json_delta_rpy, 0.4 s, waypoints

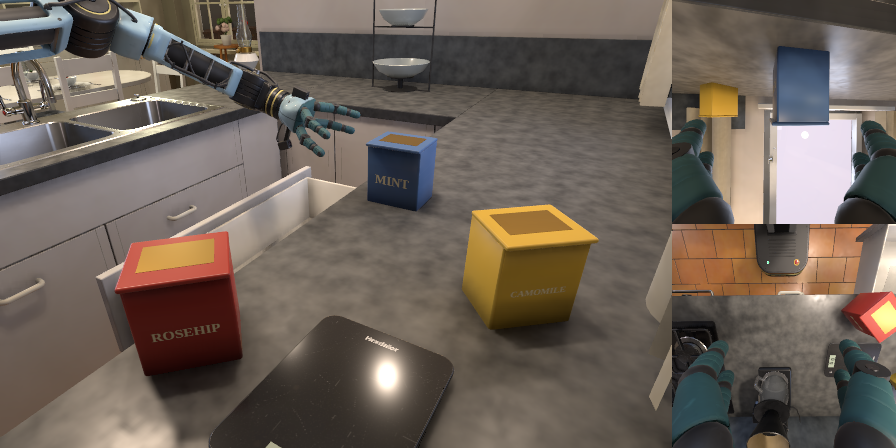R 475 14 1247, 0 0 -100, 0 100 0, 112, tips 19 -66 131, 19 66 131, -19 66 131, -19 -66 131. L 397 777 1044, 93 15 -34, -16 99 0, 112, tips 19 82 121, 19 -83 120, -19 -83 120, -19 82 121. Camera 834 44 1283, -47 75 -46, 85 52 -2

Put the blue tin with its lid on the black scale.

{"right": {"position": {"x": -0.3, "y": -0.3, "z": 0.0}, "rotation": {"roll": 0.0, "pitch": -0.1, "yaw": 0.0}}, "left": {"position": {"x": 9.3, "y": 21.6, "z": -10.1}, "rotation": {"roll": 0.7, "pitch": -2.4, "yaw": 8.6}, "thumb": {"thumb_x": 0.0, "thumb_y": 0.4, "thumb_z": -0.5}, "index": {"index_x": 0.0, "index_y": 0.4, "index_z": 0.0}, "middle": {"middle_x": 0.0, "middle_y": 0.4, "middle_z": 0.0}, "ring": {"ring_x": 0.0, "ring_y": 0.6, "ring_z": -0.4}}}
